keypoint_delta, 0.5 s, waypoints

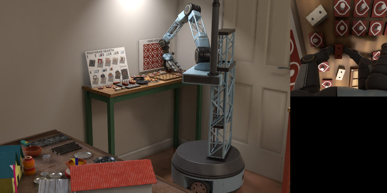R 234 742 3865, 19 98 10, 65 -5 -76, 30, tips 0 -28 176, 30 124 157, 0 25 178, -30 122 159. Base. Camera 770, 0 25 97, 100 0 0

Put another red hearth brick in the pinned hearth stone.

R501502500515498483485501519t500507499i500497503m500491498r500500499 B500500500
